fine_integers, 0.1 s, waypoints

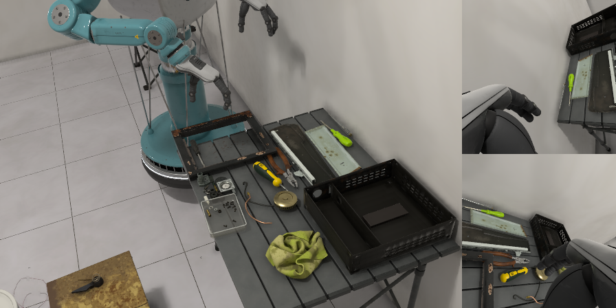R 362 -401 235, 0 0 -100, 100 3 0, 90, tips 15 -6 124, 21 99 126, 4 100 125. L 349 -36 279, 1 -3 -100, -100 0 -1, 90, tips 15 6 124, 21 -99 126, 4 -100 125. Camera 947 -1327 906, -39 68 -62, 90 43 -10
36229,-40142,23544,21843,22575,-23,9011,1521,-583,12428,2111,9857,12554,407,10001,12534,34910,-3648,27908,22084,-22095,433,9003,1536,582,12429,2109,-9857,12553,411,-9987,12531

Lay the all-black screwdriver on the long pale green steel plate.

33138,-38295,24544,18778,25085,158,5451,1518,1319,12451,2110,8132,12570,408,8036,12532,38446,-6380,28908,21299,-20636,3497,5444,1533,-1319,12452,2108,-8132,12570,412,-8025,12530
